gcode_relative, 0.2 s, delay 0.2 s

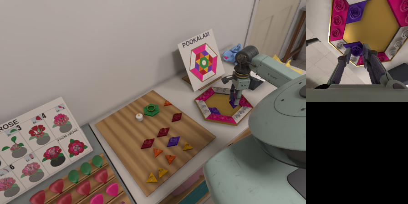R 546 -283 86, -1 1 -100, 90 -43 -1, 31. Base. Camera 66 314 761, 69 -23 -68, -41 -90 -12

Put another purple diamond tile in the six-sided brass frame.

G91 G1 X0.6 Y-5.6 Z-11.3 A0.0 B-0.2 C0.4 S0.0
